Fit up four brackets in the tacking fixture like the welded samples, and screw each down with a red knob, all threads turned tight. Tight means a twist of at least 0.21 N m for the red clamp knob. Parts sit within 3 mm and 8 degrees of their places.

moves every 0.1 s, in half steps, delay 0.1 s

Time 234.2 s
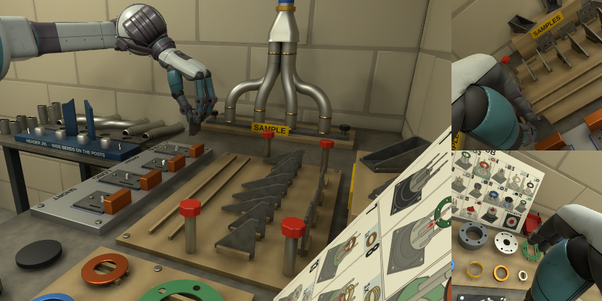C519 R412494305501600500571499429119t521486652i530630654m506630655e306489266 L479549449514599493409515540000t522451653i530433654m506433654e409502572

L502552500t502477491
L508526497
hold
hold
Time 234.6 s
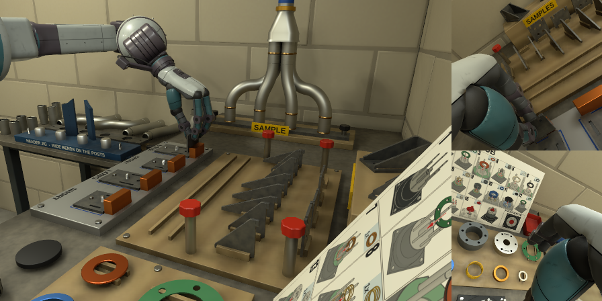C519 R413494305500600500571499429119t521486652i530630654m506630655e306489266 L479558449513599494409514540000t522451653i530433654m506433654e408504572

hold
L501498496508502499500
L501496492515502495500
L501500492513502495500
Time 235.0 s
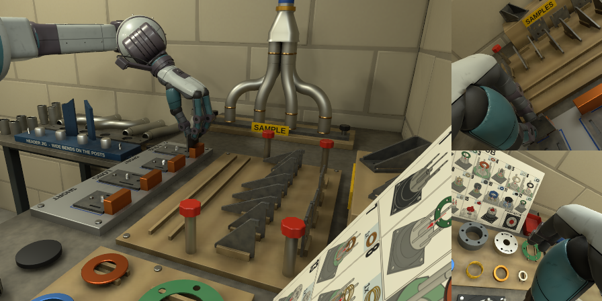C519 R412494305500600500571499429119t521486652i530630654m506630655e306489266 L479558449514599497410514541000t522451653i530433654m506433654e409504572

L499504496
L498506498
L498502498498500500500
L500502500492500503500
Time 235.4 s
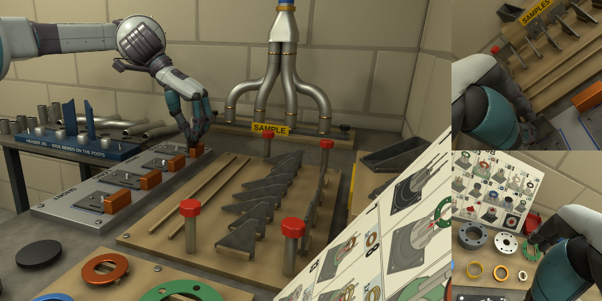C519 R412494305500600500571499429119t521486652i530630654m506630655e306489266 L478558448515599501410513542000t522451653i530433654m506433654e411503570

L503502506489500504500
L504506509489500504500
L504508509492500503500
hold
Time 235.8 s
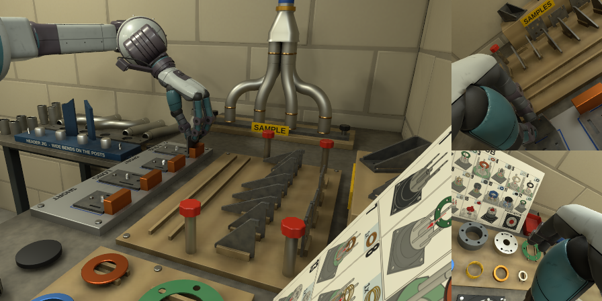C519 R412494305500600500571499429119t521486652i530630654m506630655e306489266 L479559449512599494410514541000t522451653i530433654m506433654e409504572

L500502502498500500500
hold
hold
Lt501482494i499511496m500507497
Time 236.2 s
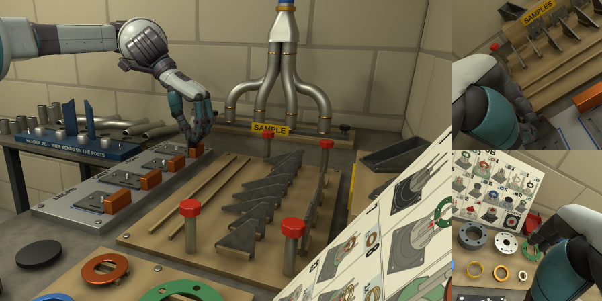C519 R412494305500600500571499429119t521486652i530630654m506630655e306489266 L479560449512599493410514541000t522451653i530433654m506433654e408504573

Lt500494498i500504499m500503499
Lt500501500i500499500m500499500
hold
Li500499500m500499500
